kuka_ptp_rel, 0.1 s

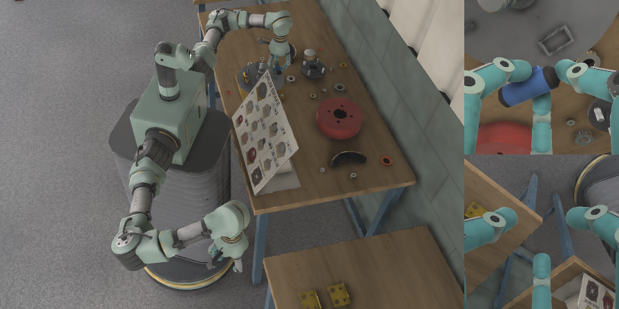R joints 133 75 -109 105 -127 139 28, 379 -449 272, 0 0 -100, -64 77 0, 50, tips 0 -33 147, 29 16 147, -28 17 147. L joints 127 101 -113 109 -137 130 78, 292 557 135, 2 -4 -100, -41 91 -4, 23, tips 0 22 145, 17 -9 146, -16 -9 146. Torso joints 331. Base. Camera 547 -989 1518, -18 58 -80, 96 29 0

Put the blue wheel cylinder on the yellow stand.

R: PTP_REL {A1 -0.27, A2 0.07, A3 0.06, A4 0.07, A5 0.08, A6 -0.30, A7 0.20}
R: GRIP(50.1)
L: PTP_REL {A1 2.06, A2 1.02, A3 -3.45, A4 -0.22, A5 -0.15, A6 -2.05, A7 0.75}
L: GRIP(8.8)
SET_torso({t1 1.4})
